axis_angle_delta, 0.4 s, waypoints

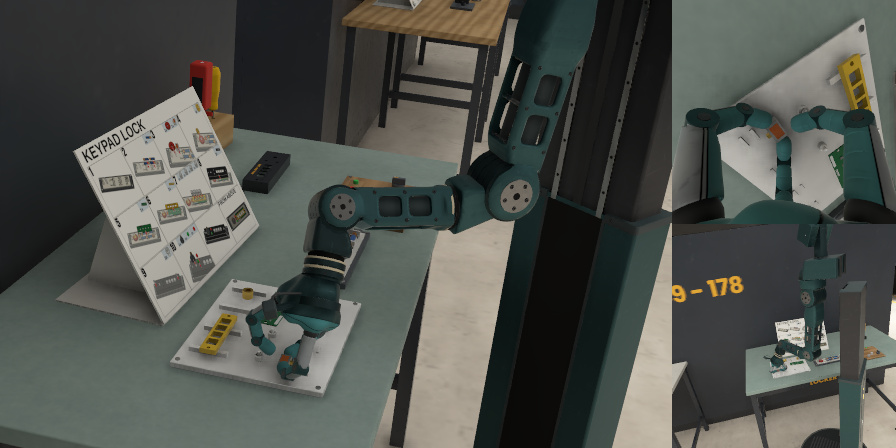R 442 -120 15, 23 -30 -93, -40 -90 19, 26, tips 0 -24 136, 15 9 133, -20 11 136. Base. Camera 1160 766 744, -62 -68 -40, -76 64 9

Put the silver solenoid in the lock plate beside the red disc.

position: -0.2 -0.1 0.8; rotation: 0.40 0.56 -0.73 0.3; gripper: 1.1; thumb: 0.0 0.5 -0.2; index: -0.1 0.0 0.0; middle: 0.4 -0.3 -0.3
base: 0.0 0.0 0.0
